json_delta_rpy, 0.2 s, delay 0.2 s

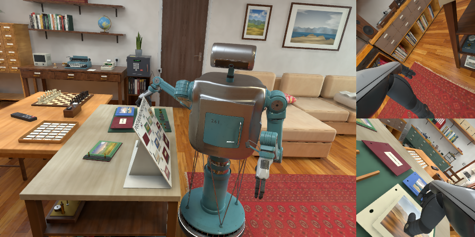R -180 -598 855, 1 0 -100, 46 -89 0, 25, tips 16 19 106, 17 74 107, 6 43 74. L 368 195 759, -17 0 -99, -99 0 17, 96, tips 15 12 123, 21 -106 124, 4 -106 125. Base. Camera 1285 31 1388, -91 -22 -36, -26 96 6

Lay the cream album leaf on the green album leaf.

{"right": {"position": {"x": -0.5, "y": -0.2, "z": -0.4}, "rotation": {"roll": 0.0, "pitch": 0.4, "yaw": -0.2}}}
